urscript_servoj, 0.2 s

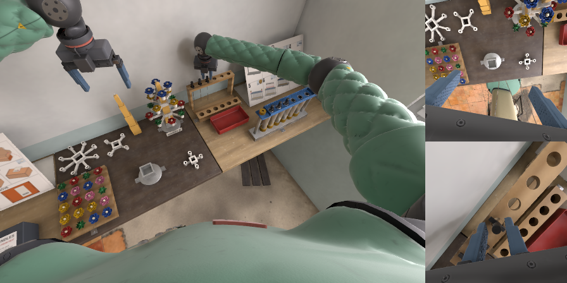R joints 68 24 -82 76 59 -80 69, 937 -71 190, 20 -6 -98, -28 -96 0, 28. L joints 75 60 -67 130 -90 102 -111, 588 253 471, 0 0 -100, 0 -100 0, 110. Torso joints 947. Base. Camera 135 -5 841, 52 -6 -85, -12 -99 0
servoj([1.1925, 0.4135, -1.4278, 1.3185, 1.0358, -1.3893, 1.2040]) # right
rq_move(189) # right
servoj([1.3027, 1.0459, -1.1744, 2.2773, -1.5747, 1.7776, -1.9375]) # left
rq_move(0) # left
set_torso([0.947])
set_base([0.000, 0.000, 0.0000])

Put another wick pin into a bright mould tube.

servoj([1.1899, 0.4133, -1.4279, 1.3173, 1.0338, -1.3861, 1.2032]) # right
set_base([0.000, 0.000, -0.0002])
